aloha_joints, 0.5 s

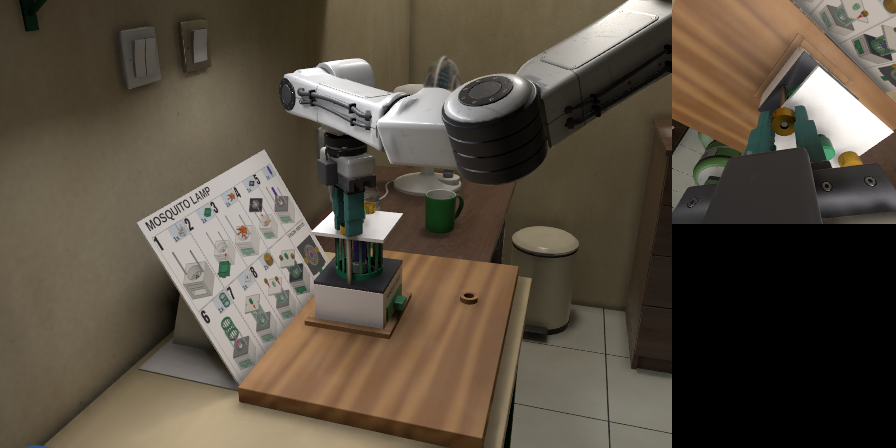R joints -27 66 86 89 -66 -93 -85, 786 -183 976, 0 0 -100, 42 -91 0, 25. Torso joints 545. Base. Camera 857 765 1359, -5 -93 -37, -100 6 -3
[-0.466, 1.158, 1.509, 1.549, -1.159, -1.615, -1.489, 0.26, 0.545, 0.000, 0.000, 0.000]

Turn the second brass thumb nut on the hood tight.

[-0.459, 1.236, 1.597, 1.537, -1.241, -1.535, -0.525, 0.15, 0.546, 0.000, 0.000, 0.000]
